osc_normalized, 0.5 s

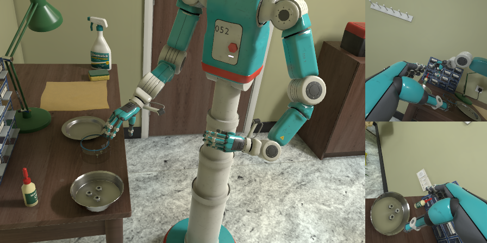R 419 -115 203, 34 -3 -94, 94 -11 34, 63, tips 10 -8 81, 14 69 82, 3 70 83, -8 70 80, -19 69 68. L 256 84 215, -4 -100 -4, -94 5 -34, 63, tips 10 8 81, 14 -69 82, 3 -70 83, -8 -70 80, -19 -69 68. Camera 979 404 724, -74 -43 -52, -55 83 8

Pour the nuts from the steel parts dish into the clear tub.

[0.000, 0.001, -0.279, 0.000, 0.000, 0.000, -1.00, 0.000, 0.000, 0.000, 0.000, 0.000, 0.000, 0.000, 0.000, 0.000, 0.000, 0.000, 0.000, 0.000, 0.000, 0.000, -0.002, 0.000, -0.283, 0.000, 0.000, 0.000, -1.00, 0.000, 0.000, 0.000, 0.000, 0.000, 0.000, 0.000, 0.000, 0.000, 0.000, 0.000, 0.000, 0.000, 0.000, 0.000]
